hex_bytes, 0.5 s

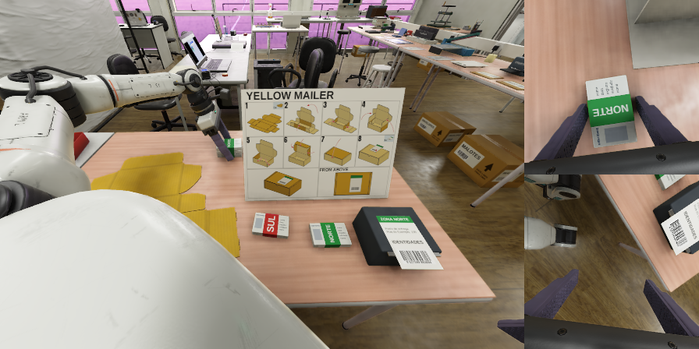R 278 313 -12, 10 99 12, 66 -16 73, 110. L -121 426 574, 34 94 3, 8 0 -100, 80. Base. Head 42 44. Camera 1242, 0 70 72, 100 0 0

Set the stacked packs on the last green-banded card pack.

8008008008008008002407FD7FE7FE8057FA7FFA01800800800800800
